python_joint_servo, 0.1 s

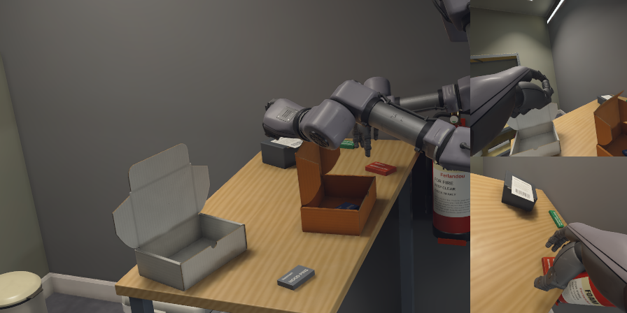R joints -19 11 100 -26 -69 78, 322 -420 946, 1 0 -100, 41 -91 0, 68, tips 15 6 125, 24 88 126, 5 88 125, -15 89 122, -37 89 109. L joints -22 34 136 70 -35 -7, 401 173 1202, 26 -69 -68, -78 26 -57, 0, tips 32 -78 94, 27 -111 121, 5 -40 64, -11 -37 59, -27 -36 54. Torso joints 689. Base. Camera 46 1553 1665, 31 -89 -34, -95 -29 -11
right.servo_j([-0.338, 0.184, 1.751, -0.461, -1.208, 1.359])
right.gripper.move(0.068)
right.move_thumb(0.015, 0.006, 0.125)
right.move_index(0.024, 0.088, 0.126)
right.move_middle(0.005, 0.088, 0.125)
right.move_ring(-0.015, 0.089, 0.122)
right.move_little(-0.037, 0.089, 0.109)
left.servo_j([-0.378, 0.599, 2.374, 1.229, -0.615, -0.129])
left.gripper.move(0.000)
left.move_thumb(0.032, -0.078, 0.094)
left.move_index(0.027, -0.111, 0.121)
left.move_middle(0.005, -0.040, 0.064)
left.move_ring(-0.011, -0.037, 0.059)
left.move_little(-0.027, -0.036, 0.054)
torso.move(0.689)
base.move(0.000, 0.000, 0.000)

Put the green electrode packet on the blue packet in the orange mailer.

right.servo_j([-0.338, 0.185, 1.751, -0.461, -1.210, 1.358])
right.move_index(0.024, 0.087, 0.126)
right.move_middle(0.005, 0.089, 0.125)
right.move_little(-0.037, 0.088, 0.109)
left.servo_j([-0.378, 0.596, 2.375, 1.228, -0.617, -0.129])
left.move_thumb(0.032, -0.078, 0.095)
left.move_ring(-0.011, -0.038, 0.059)
left.move_little(-0.027, -0.036, 0.055)
base.move(0.053, -0.023, -0.073)
